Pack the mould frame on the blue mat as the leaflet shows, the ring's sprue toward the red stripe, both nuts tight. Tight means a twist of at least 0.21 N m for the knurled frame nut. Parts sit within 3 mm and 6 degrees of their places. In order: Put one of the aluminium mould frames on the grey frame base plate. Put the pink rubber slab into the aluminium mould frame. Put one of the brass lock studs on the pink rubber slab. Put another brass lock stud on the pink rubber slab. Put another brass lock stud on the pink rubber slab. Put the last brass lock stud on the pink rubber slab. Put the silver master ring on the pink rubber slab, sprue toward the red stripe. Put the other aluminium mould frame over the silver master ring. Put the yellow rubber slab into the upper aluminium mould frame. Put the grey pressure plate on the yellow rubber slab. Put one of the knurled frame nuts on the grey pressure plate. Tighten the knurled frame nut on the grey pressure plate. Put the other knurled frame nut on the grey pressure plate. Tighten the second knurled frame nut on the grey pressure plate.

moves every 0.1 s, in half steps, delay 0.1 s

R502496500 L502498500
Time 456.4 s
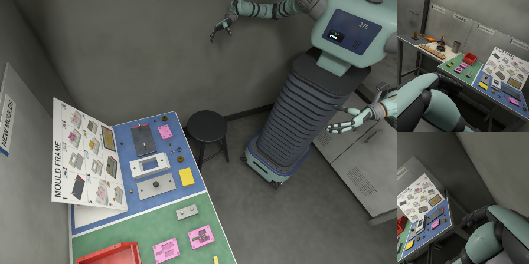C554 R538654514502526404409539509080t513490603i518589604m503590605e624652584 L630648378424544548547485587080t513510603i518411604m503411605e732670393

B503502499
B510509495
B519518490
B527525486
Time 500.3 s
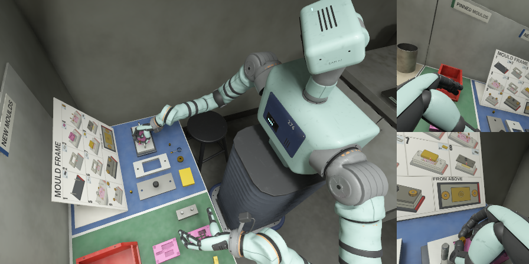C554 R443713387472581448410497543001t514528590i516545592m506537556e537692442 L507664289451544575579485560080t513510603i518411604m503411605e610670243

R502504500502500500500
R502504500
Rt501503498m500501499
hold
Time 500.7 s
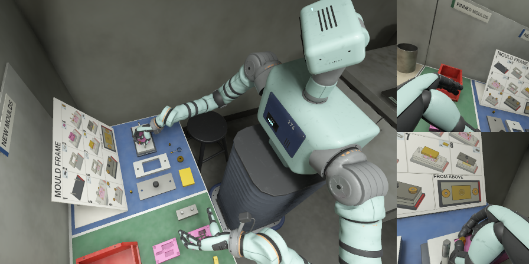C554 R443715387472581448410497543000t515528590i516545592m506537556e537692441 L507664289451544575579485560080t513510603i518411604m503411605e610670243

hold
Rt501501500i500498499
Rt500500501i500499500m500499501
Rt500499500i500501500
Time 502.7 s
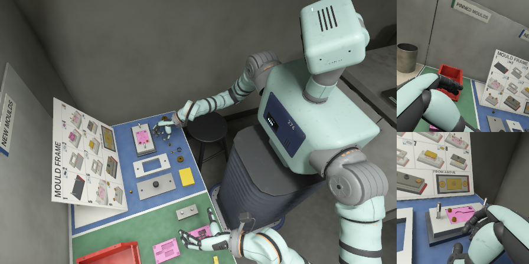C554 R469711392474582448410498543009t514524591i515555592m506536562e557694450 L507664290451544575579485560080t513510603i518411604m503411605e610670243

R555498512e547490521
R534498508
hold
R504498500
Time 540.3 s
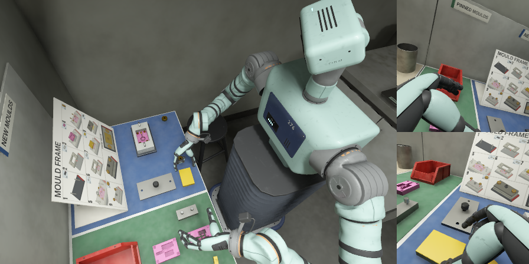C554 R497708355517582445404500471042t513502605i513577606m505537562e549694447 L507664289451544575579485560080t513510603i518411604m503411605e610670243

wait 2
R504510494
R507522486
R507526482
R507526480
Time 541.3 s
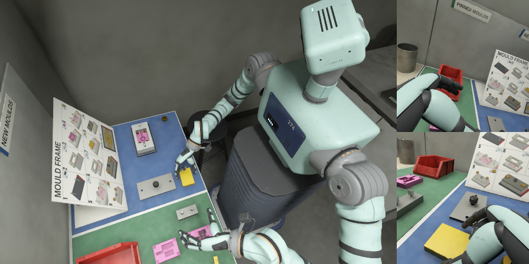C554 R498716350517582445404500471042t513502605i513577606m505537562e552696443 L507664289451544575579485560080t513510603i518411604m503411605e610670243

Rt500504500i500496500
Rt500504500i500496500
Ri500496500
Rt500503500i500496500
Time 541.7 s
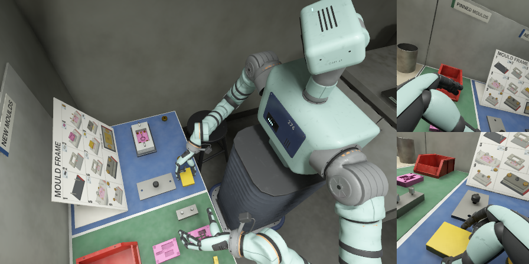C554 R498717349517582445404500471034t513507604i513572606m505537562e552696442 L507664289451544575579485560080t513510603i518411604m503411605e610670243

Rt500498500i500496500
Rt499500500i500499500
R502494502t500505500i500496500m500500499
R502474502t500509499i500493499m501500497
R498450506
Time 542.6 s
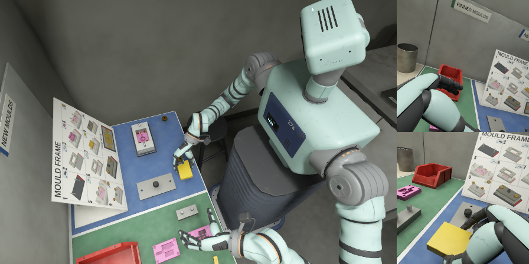C554 R495702352517582445404500471030t513510604i513568605m505537558e546694442 L507664289451544575579485560080t513510603i518411604m503411605e610670243

R432442564500498500500
R421472575
R415486579500496500500m500500498e475462545
R413494579e480466533
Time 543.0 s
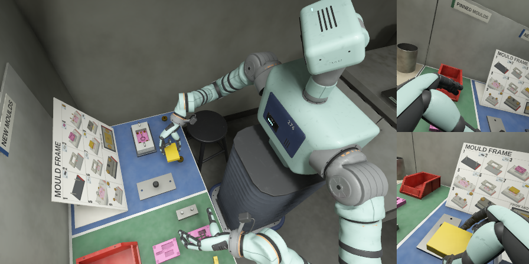C554 R480689365518582445405501469030t512509604i513567605m505537555e534685452 L507664289451544575579485560080t513510603i518411604m503411605e610670243

R413498581500498502500e480468527
R415500581m500501498e477470521
R417514577502498500500e477478509
R423530571502498500500e478488495
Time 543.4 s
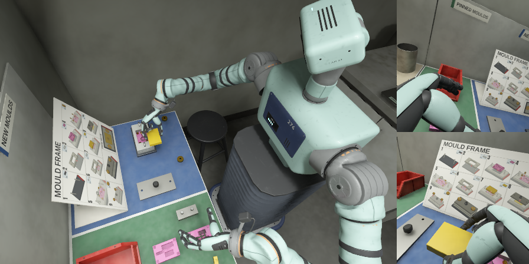C554 R461689383519581445406500467030t512509604i513567605m505537554e529678459 L507664290451544575579485560080t513510603i518411604m503411605e610670243

R440550554
R459568540
R479562523502500502500
R494546508
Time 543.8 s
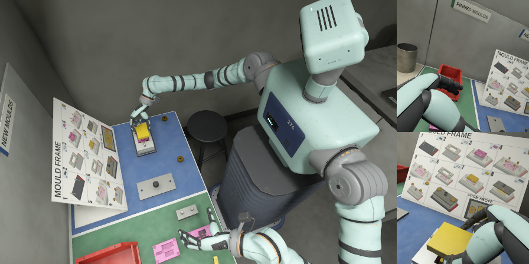C554 R447700396521581446406501466030t512509604i513567605m505538552e526677456 L507664290451544575579485560080t513510603i518411604m503411605e610670243

R500524500
hold
hold
hold
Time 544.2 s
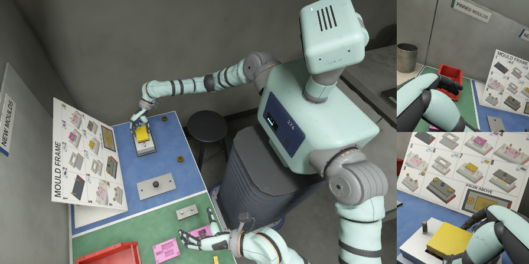C554 R445706397520582446406500465030t512509604i513567605m505538552e526679454 L507664290451544575579485560080t513510603i518411604m503411605e610670243

hold
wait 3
R504496498502500498500
R504498496
R502500498502500498500
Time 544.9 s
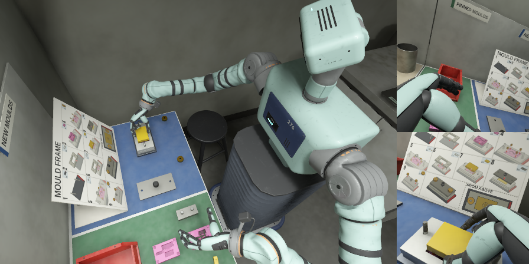C554 R446706396520582447406501466030t512509604i513567605m505538552e526679454 L507664290451544575579485560080t513510603i518411604m503411605e610670243

R500500498
hold
R504498500
R506500500
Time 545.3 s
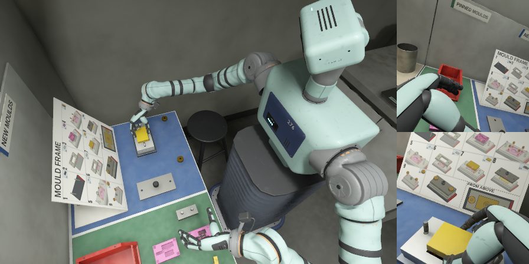C554 R445707396521583448406502465030t512509604i513567605m505538552e526679454 L507664290451544575579485560080t513510603i518411604m503411605e610670243

hold
R502498502
R502498504
R500498502t501509499
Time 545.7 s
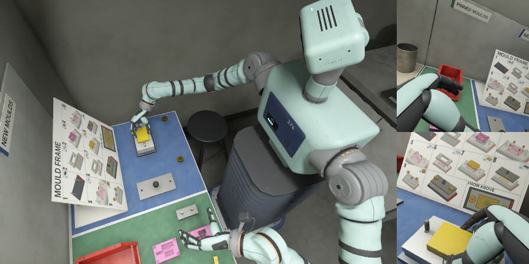C554 R446707396521583448406502466030t512509604i513567605m505538552e526679454 L507664290451544575579485560080t513510603i518411604m503411605e610670243

hold
hold
R502498500
hold
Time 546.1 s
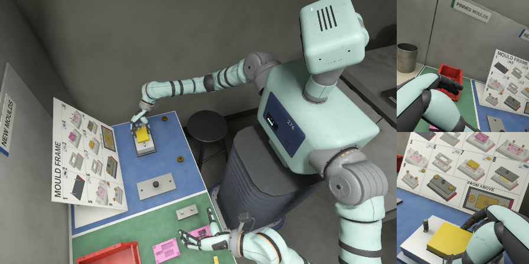C554 R446708396521583448406502465030t513510604i513567605m505538552e526679454 L507664290451544575579485560080t513510603i518411604m503411605e610670243

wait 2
Rt501504500i500496500
Rt500499500i500499500
Ri500501500
Rt500499500i500502500
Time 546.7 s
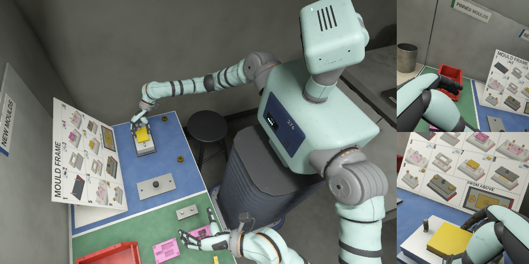C554 R446708396521583448406502466031t513509604i513568605m505538552e526679454 L507664290451544575579485560080t513510603i518411604m503411605e610670243

Rt500499500i500502500
Rt500498500i500503500
Rt500495500i500506500m500499504
Rt500496500m500500505
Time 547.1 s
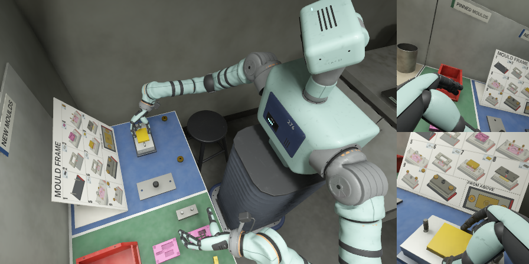C554 R446708396521583448406502466034t512507604i513570605m505538552e526679454 L507664290451544575579485560080t513510603i518411604m503411605e610670243

Rm500500506
Ri500501500m500500505
Rm500500504
Rm500499504
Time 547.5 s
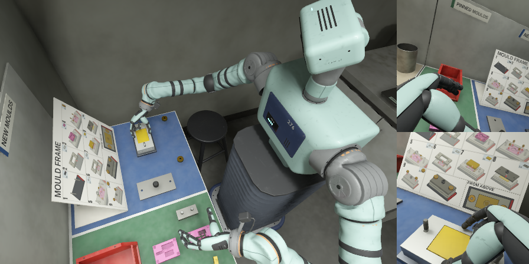C554 R446708396521583448406502466040t512503604i513575605m505537559e526679454 L507664290451544575579485560080t513510603i518411604m503411605e610670243

hold
hold
R502484500
R502470500
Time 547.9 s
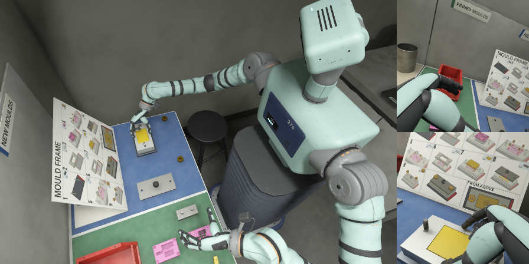C554 R446707396521583448406502466040t512503604i513575605m505536562e526679454 L507664290451544575579485560080t513510603i518411604m503411605e610670243

R502468504
R500472506
R500482504
hold
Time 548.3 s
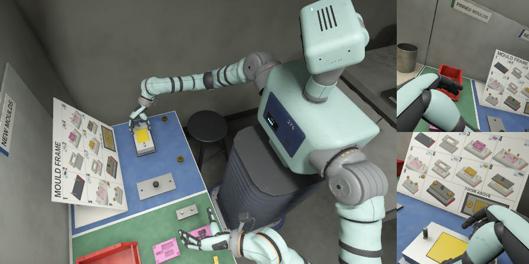C554 R445702397521583448406502466040t512503604i513575605m505536562e525677456 L507664290451544575579485560080t513510603i518411604m503411605e610670243

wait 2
Rt500499500i500502500
Rt500495500i500506500
Rt500490500i500511500
Rt500488499i500511499
hold
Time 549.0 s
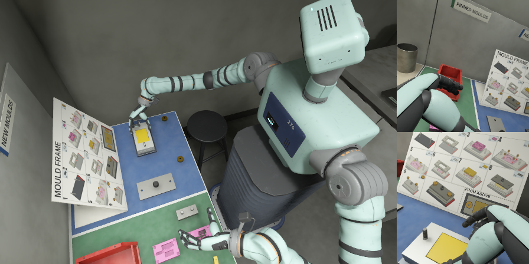C554 R445702397521583448406502466048t512498605i513582605m505536562e525677456 L507664290451544575579485560080t513510603i518411604m503411605e610670243

Ri500503499
hold
hold
R507496484500498502500t500502501i500497501
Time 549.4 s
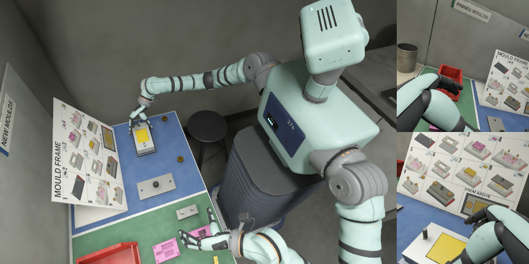C554 R445702397521583448406502466059t512490603i513587604m505536562e525677456 L507664290451544575579485560080t513510603i518411604m503411605e610670243

R514496465498494502500t500507501i500493499
R522496443498492500500t501510498i500488492e494514476
R527494426498490500500t500511494i500489489e492516467
R530494414498488500500i500490487e488514463
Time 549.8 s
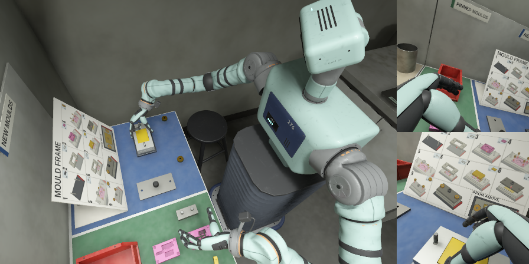C554 R448701390523582448407502462050t512495604i513578604m505536562e524678454 L507664290451544575579485560080t513510603i518411604m503411605e610670243

R532494410498488500500i500491492e489514459
R534498408496488500500t497499492i500497496
R534502408496488500500i500497499
R532510410496488500500t499500488i500497500
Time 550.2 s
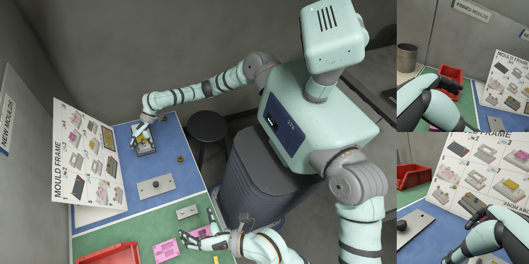C554 R455701370528581449411501454031t513508605i513566591m505536562e522682445 L507664289451544575579485560080t513510603i518411604m503411605e610670243

R532518412496488500500t500506492
R529526420498490500500t500502499i500499500
R526528432498490500500t500502500i500496499m500500499
R519522451t500502498i500499500m500501500e505514458
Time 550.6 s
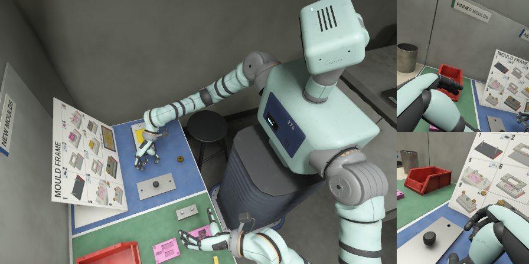C554 R461706350532580450416500446027t513511592i513564591m505536562e521685434 L507664289451544575579485560080t513510603i518411604m503411605e610670243

R512516469498496500500
R507506486
Rt500504499
R502496502t500502500i500498500
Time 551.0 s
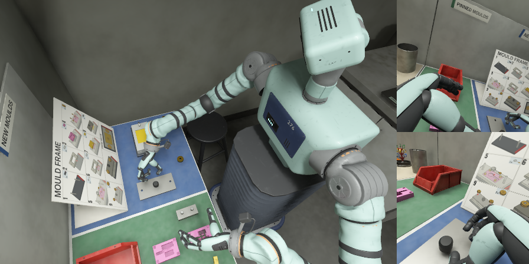C554 R464710342535580450418500443024t513512591i514563591m505537562e521687427 L507664289451544575579485560080t513510603i518411604m503411605e610670243

Ri500501500
Ri500499500
Rt501501500i500501500
Rt500501500
Ri500501500
R502498502
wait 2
R506508496
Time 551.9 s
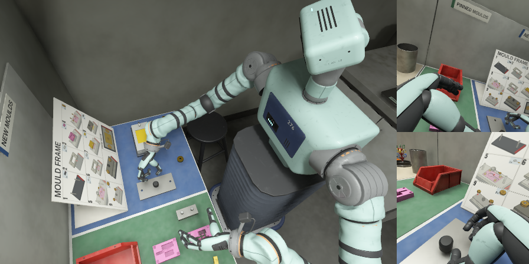C554 R464710343535580450418500443022t513516591i514563591m505537562e522687428 L507664289451544575579485560080t513510603i518411604m503411605e610670243

R511520489
R513526485
R513526485t500503500i500497500
R513522487t501505500i501495500
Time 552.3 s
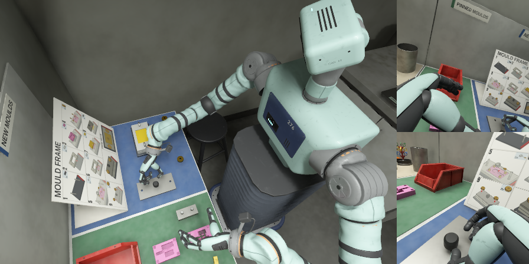C554 R466714340535580450418500443022t513516591i514563591m505537562e523688426 L507664289451544575579485560080t513510603i518411604m503411605e610670243

R511518489
R506512492i501495500
R504504496i500495500
Rt500502499i500495500
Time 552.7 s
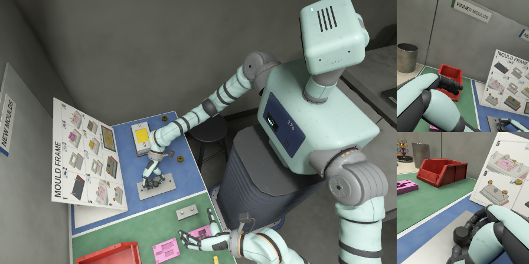C554 R468719337535580450418500443015t514520591i515558591m505537562e525689424 L507664289451544575579485560080t513510603i518411604m503411605e610670243

Rt500502499i500495500m500499500
Rt500503500i500495500
Rt500501500i500497499
Rt501508497i502492496m500500498
Rt501515493i503486491m500500497
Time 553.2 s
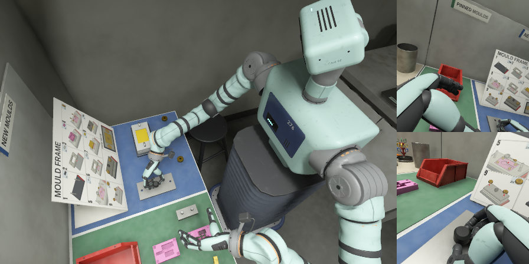C554 R468719337535580450418500443010t514522591i515553592m505537562e525690423 L507664289451544575579485560080t513510603i518411604m503411605e610670243

R504494500t501517492i503485490
R502474502t502517492i503483490m500500497
R499452508500504502500
R492440528500520502500t503517492m500500497
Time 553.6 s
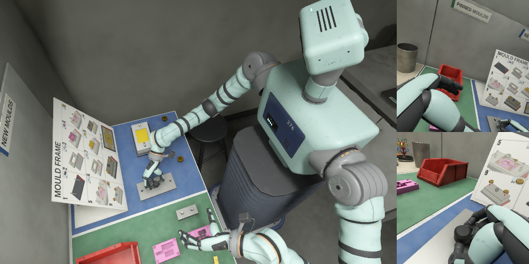C554 R468718337535580450418500443006t514525589i516551591m505537559e525689424 L507664289451544575579485560080t513510603i518411604m503411605e610670243

R485436551500538500500
R479434571500554500500e534514526
R475434585500566500500m500500498e545520515
R470448594500572500500e548524503
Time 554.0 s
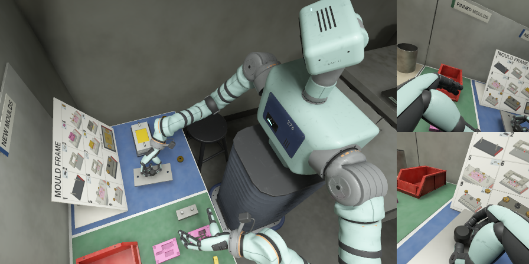C554 R464705347520580443406500466006t514526590i515551592m505537556e529691430 L507664289451544575579485560080t513510603i518411604m503411605e611670243

R468466600500576500500e549524491
R465480602500580500500m500501498e548524477
R467490602500580502500e540520464
R467494602500580500500e522512475
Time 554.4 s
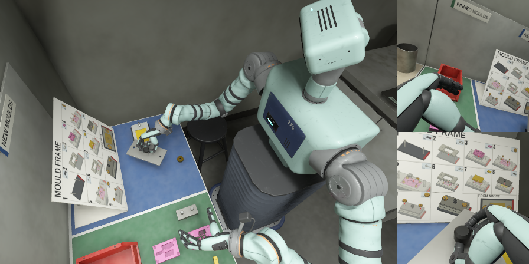C554 R456698368487580441403500523006t513526590i515552592m505537554e539696428 L507664289451544575579485560080t513510603i518411604m503411605e610670243

R468492598500576500500e497500490
R473490584502566500500e486496493
R478494569502554500500e483494491
R485506543502536502500e490498495
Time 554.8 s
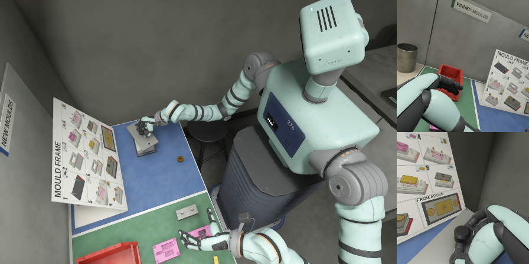C554 R448697390457579457429501571006t513526590i515552592m505538553e541697425 L507664290451544575579485560080t513510603i518411604m503411605e610670243

R495518522502518500500e500500502
R499512508
R502500502500502500500
hold
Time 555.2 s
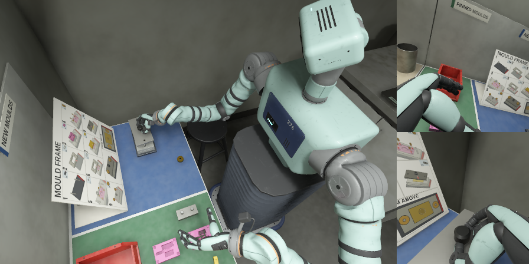C554 R445701396450580465443500582006t513526590i515552592m505538553e540697425 L507664290451544575579485560080t513510603i518411604m503411605e610670243

hold
hold
R504496502500502502500t504516492
R504500500496508502500
R506502500494510502500
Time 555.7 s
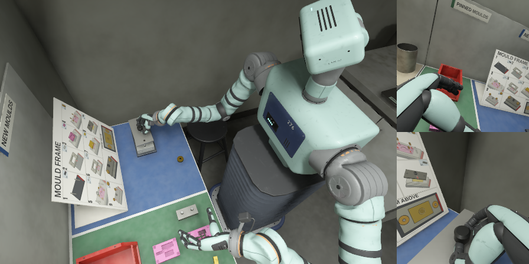C554 R445701396450579466444500583006t514526590i515551592m505538553e541697425 L507664289451544575579485560080t513510603i518411604m503411605e610670244

R504502500496508502500e500500500
R504504500
R504504500
R504504502
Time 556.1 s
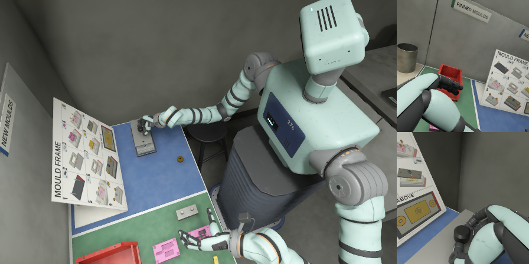C554 R445703396447578466448502586006t514526590i515551592m505538553e541697425 L507664289451544575579485560080t513510603i518411604m503411605e610670243

R502502502
R504502502
R504502502
R504502500
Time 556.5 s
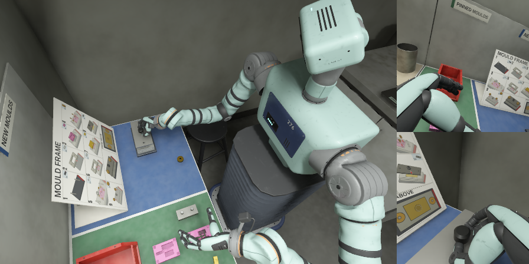C554 R445705396447578466448502585006t514526590i515551592m505538553e542697425 L507664290451544575579485560080t513510603i518411604m503411605e610670244

R504502500
R502504502
R502504502500502500500
R504502500
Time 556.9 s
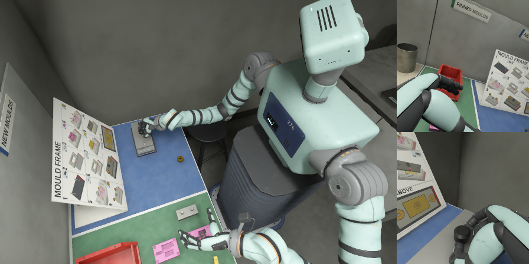C554 R445707396447578466448502586006t514526590i515551592m505538553e543697426 L507664289451544575579485560080t513510603i518411604m503411605e610670244

R504502500e497500510
R504502502e497498510
R502500502e500500502
hold
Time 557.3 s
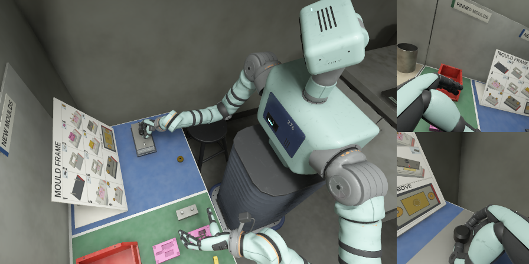C554 R445709396447578467449502586006t514526590i515551592m505538553e542697427 L507664289451544575579485560080t513510603i518411604m503411605e610670243

hold
hold
R502498500t503512494i502487492
Rt501504499i500495498
Rt500499500i499500500
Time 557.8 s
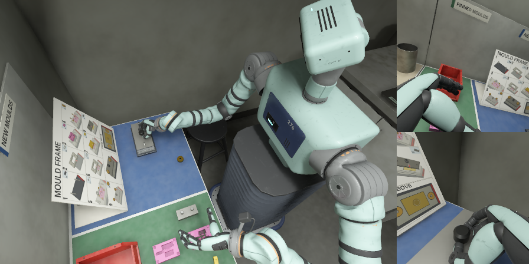C554 R445709396447578467449501586006t515526590i517551592m505538553e542697427 L507664289451544575579485560080t513510603i518411604m503411605e610670243

Rt499499500i499501500
Rt500498500i500502500
Rt500497501i500502500
Rt499494500i499507499m500500501
Rt499490501i498512499m500499504
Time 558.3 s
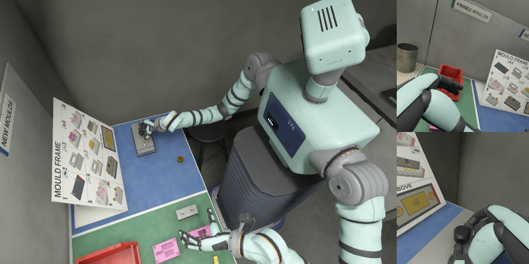C554 R445709395447578467449502586010t514523590i515554592m505538553e542697426 L507664289451544575579485560080t513510603i518411604m503411605e610670243

Rt499489501i498512499m500500505
Rt499490500i498509499m500500505
R502496502t499493499i498506500m500500505
R504474504t499499499i499501500m500499505
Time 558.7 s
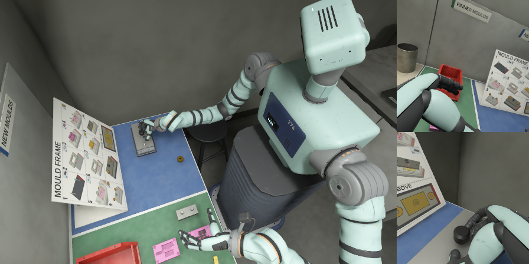C554 R445709396447578467449502586026t514513591i514565591m505537558e542697426 L507664289451544575579485560080t513510603i518411604m503411605e610670243

R506450504t500503499i500498500m500499503
R510442507t500507499i501494500m500500499
R512448507t500502500i500499501m500500501
R508468505i500500501m500500501
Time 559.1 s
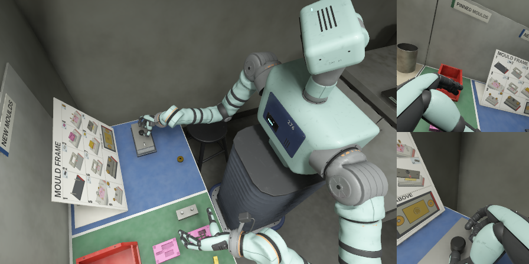C554 R447701396447578467449502586025t513513590i513565591m505536562e542697424 L507664289451544575579485560080t513510603i518411604m503411605e610670243

Rt500502500i500498500m499500500e496498506
Rt500501500i500499500m500500501
Ri500497499m500500499
R502496502t500498500i500501500
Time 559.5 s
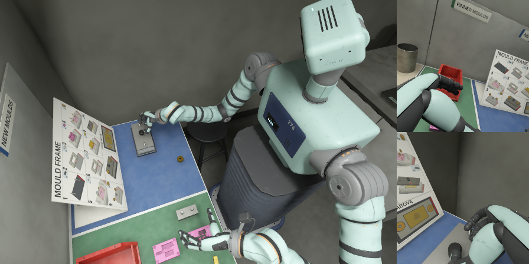C554 R447697397447578467449502586022t513515590i513563591m505537562e541697424 L507664289451544575579485560080t513510603i518411604m503411605e610670243

R502496502t501497503i500503505m500500502
Rt501491510i501512512m499502517
Rt500483513i504522512m499518536
Rt500479510i504520508m500546539
Rt501483504i504511503m501546526
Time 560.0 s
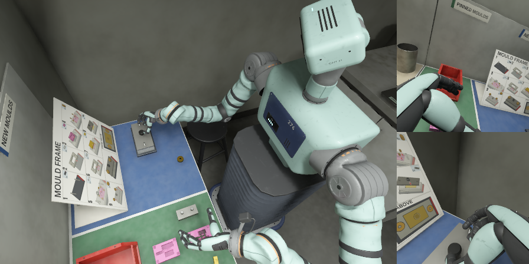C554 R447697397447578467449502586037t514507599i514576602m504538579e541697424 L507664289451544575579485560080t513510603i518411604m503411605e610670243

Rt499491500i504502501m501533509
Ri503501500m501516500
Rt499498500m500509500
hold
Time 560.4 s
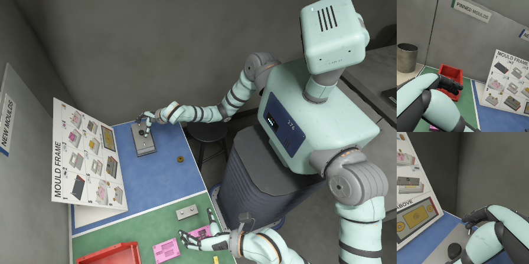C554 R447697397447578467449502586080t513491603i519587605m505584605e541697424 L507664289451544575579485560080t513510603i518411604m503411605e610670243

Rm500503500
R504498504502496500500t500508502i500497501m500496500
R509498513506488496500t500513502i500491501m500490500
R516500525512476493500t499513501i500488501m500489500
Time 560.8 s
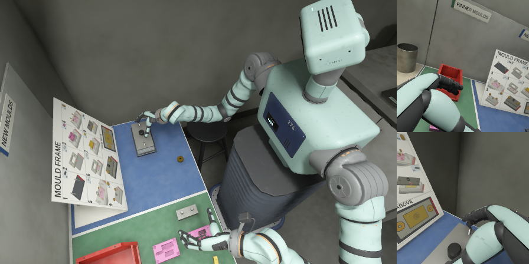C554 R448697397447578467448501585080t513491604i520588605m505589605e541697424 L507664289451544575579485560080t513510603i518411604m503411605e610670243

R523504542521460487500t500511500i500490500m500489500
R531508554529448484500t500508499i500491499m500488499e510480599
R536508562533442480500t500509500i500490500m500488500e511466615
R540508565535436478500t500505500i500491500m500495500e510452619
